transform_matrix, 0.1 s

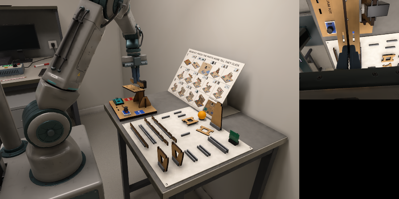R 447 290 1044, -1 -17 -99, 100 -1 0, 3. Base. Camera 123 -554 1370, 38 82 -43, 90 -43 -1
matrix: 0.012 1.000 -0.006 0.447 0.985 -0.013 -0.172 0.290 -0.172 -0.004 -0.985 1.044; gripper: 0.003
base: 0.000 0.000 0.000

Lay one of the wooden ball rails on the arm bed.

matrix: 0.013 1.000 -0.001 0.455 0.982 -0.013 -0.191 0.334 -0.191 0.001 -0.982 1.037; gripper: 0.000
